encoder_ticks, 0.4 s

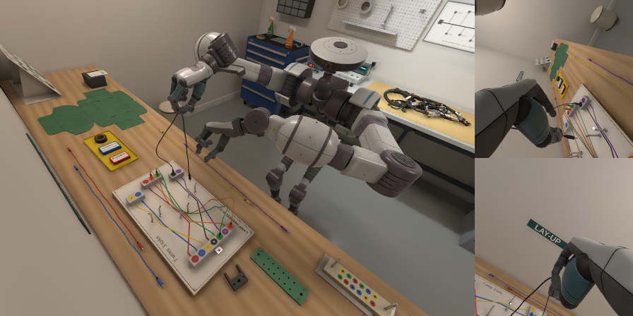R joints 138 44 -78 100 -127 75 -123, 872 -159 411, 42 0 -91, 91 1 42, 0, tips 24 51 134, 28 65 135, 9 56 79. L joints 129 30 -86 101 75 -43 -21, 810 -120 232, 62 -9 -78, 0 99 -12, 15, tips 21 -32 153, 23 -80 155, 8 -54 93. Torso joints 357. Base. Camera 1207 352 777, -59 -45 -67, -68 72 11
3615,2551,1160,3189,608,2902,648,0,24,51,134,28,65,135,9,56,79,3517,2390,1070,3193,2904,1559,1809,15,21,-32,153,23,-80,155,8,-54,93,357,0,0,2048

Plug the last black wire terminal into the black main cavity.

3616,2551,1160,3190,608,2902,648,0,28,72,119,32,46,122,9,56,78,3518,2390,1070,3194,2904,1559,1809,8,22,-39,152,24,-74,154,8,-55,93,357,0,0,2048
